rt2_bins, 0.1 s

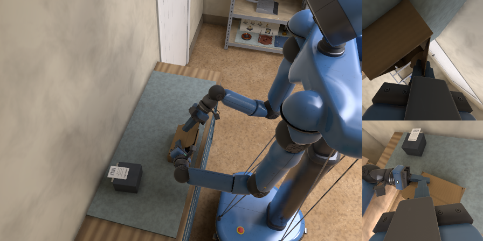R 475 7 211, 49 52 -70, 58 -80 -18, 0. L 499 36 115, 30 -89 -34, 68 -5 73, 10. Base. Camera 280 836 1336, 16 -60 -78, -97 -26 0

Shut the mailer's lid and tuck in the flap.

0 123 132 125 123 118 135 255 128 128 128 128 128 128 255 128 128 128
